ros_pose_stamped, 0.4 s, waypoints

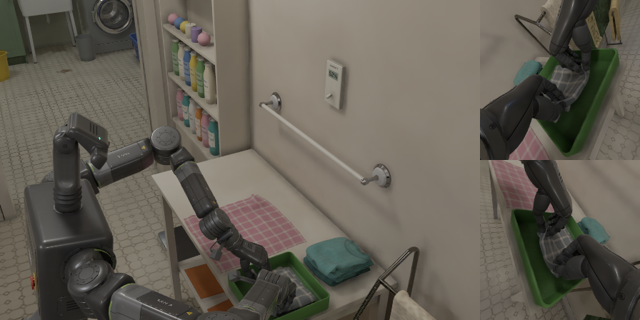R 504 -218 786, -1 11 -99, 73 68 7, 0, tips 15 38 126, 21 51 126, 4 52 127, -12 47 121, -28 49 109. L 507 -117 786, 5 -3 -100, -82 57 -6, 0, tips 18 -46 121, 21 -61 126, 4 -58 125, -13 -53 122, -28 -54 109. Base. Camera 1 -1091 1841, 37 78 -50, 90 -44 -2
right_pose: {position: {x: 0.5039, y: -0.2184, z: 0.7862}, orientation: {x: -0.399, y: -0.915, z: -0.050, w: 0.028}}
right_gripper: {position: 0.0000}
right_thumb: {thumb_x: 0.0153, thumb_y: 0.0379, thumb_z: 0.1256}
right_index: {index_x: 0.0213, index_y: 0.0515, index_z: 0.1260}
right_middle: {middle_x: 0.0037, middle_y: 0.0525, middle_z: 0.1271}
right_ring: {ring_x: -0.0123, ring_y: 0.0471, ring_z: 0.1212}
right_little: {little_x: -0.0278, little_y: 0.0492, little_z: 0.1092}
left_pose: {position: {x: 0.5065, y: -0.1171, z: 0.7862}, orientation: {x: -0.461, y: 0.887, z: -0.028, w: 0.016}}
left_gripper: {position: 0.0000}
left_thumb: {thumb_x: 0.0178, thumb_y: -0.0463, thumb_z: 0.1211}
left_index: {index_x: 0.0210, index_y: -0.0606, index_z: 0.1261}
left_middle: {middle_x: 0.0036, middle_y: -0.0585, middle_z: 0.1255}
left_ring: {ring_x: -0.0131, ring_y: -0.0534, ring_z: 0.1219}
left_little: {little_x: -0.0279, little_y: -0.0544, little_z: 0.1094}
base: {forward: 0.0000, left: 0.0000, turn_left: 0.000}

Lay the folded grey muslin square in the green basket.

right_pose: {position: {x: 0.4934, y: -0.2182, z: 0.7720}, orientation: {x: -0.400, y: -0.915, z: -0.042, w: 0.032}}
right_thumb: {thumb_x: 0.0194, thumb_y: 0.0743, thumb_z: 0.1078}
right_index: {index_x: 0.0190, index_y: 0.0314, index_z: 0.1173}
right_middle: {middle_x: 0.0045, middle_y: 0.0391, middle_z: 0.1200}
right_little: {little_x: -0.0278, little_y: 0.0498, little_z: 0.1092}
left_pose: {position: {x: 0.4962, y: -0.1169, z: 0.7714}, orientation: {x: -0.461, y: 0.887, z: -0.024, w: 0.013}}
left_thumb: {thumb_x: 0.0187, thumb_y: -0.0657, thumb_z: 0.1107}
left_index: {index_x: 0.0203, index_y: -0.0423, index_z: 0.1186}
left_middle: {middle_x: 0.0043, middle_y: -0.0493, middle_z: 0.1212}
left_ring: {ring_x: -0.0130, ring_y: -0.0526, ring_z: 0.1215}
